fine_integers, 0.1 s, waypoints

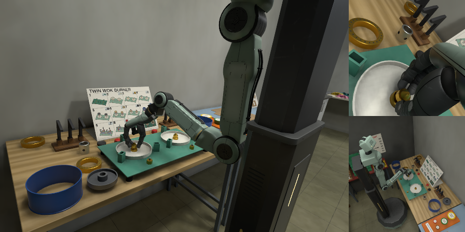R 455 135 75, 0 0 -100, 84 54 -1, 21, tips 18 34 149, 31 74 150, 8 75 150, -13 52 67. Base. Camera -289 588 503, 70 -65 -30, -65 -75 10
45454,13519,7457,-15117,-27507,75,2065,1847,3442,14885,3139,7358,15042,818,7476,14957,-1339,5215,6691,0,0,0

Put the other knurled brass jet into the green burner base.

45452,13513,7340,-15058,-27552,70,2635,1853,3000,14885,3140,7847,15043,819,7917,14960,-1337,5167,6787,-2,-1,-6
